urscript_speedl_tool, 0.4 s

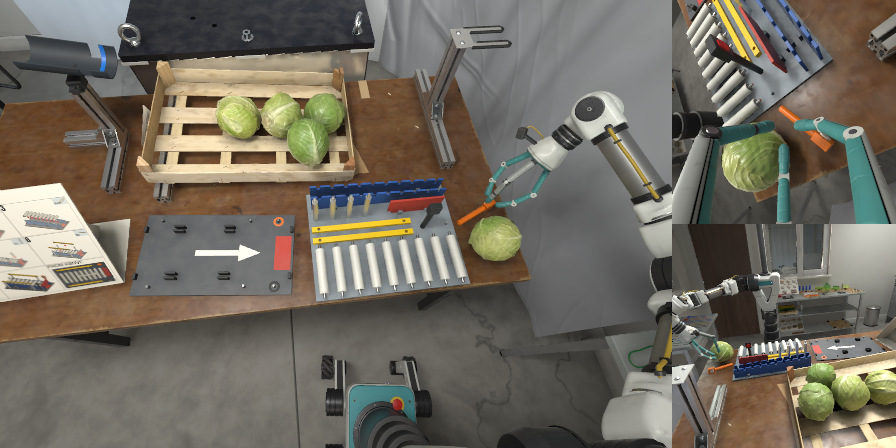R 454 763 430, -44 86 -27, 73 52 45, 32, tips 0 -21 200, 20 12 200, -20 12 200. Base. Camera 868, 3 91 41, 100 -3 0

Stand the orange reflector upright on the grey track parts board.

speedl(in_tool([0.010, 0.032, 0.053, 0.12, 0.01, 0.04]), a=5)
rq_move(214)
set_thumb([0.000, 0.000, 0.000])
set_index([0.001, 0.001, 0.000])
set_middle([-0.001, 0.001, 0.000])
set_base([0.000, 0.000, 0.000])
